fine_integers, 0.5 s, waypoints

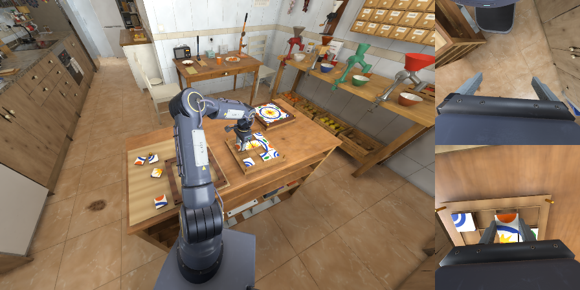R -31 -659 58, 0 0 -100, 55 -83 0, 48. L 405 183 323, 0 0 -100, 0 100 0, 110. Base. Head -79 47. Camera -13 -80 666, 13 -67 -73, -98 -20 0
-3132,-65928,5806,30072,9070,-41,4785,40542,18336,32344,5,-31399,-10,11000,0,0,0,-13731,8198

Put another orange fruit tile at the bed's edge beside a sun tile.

-3122,-65897,4121,30092,9050,-43,6285,40543,18318,32345,0,-31406,3,11000,-8,-7,2,-13727,8198
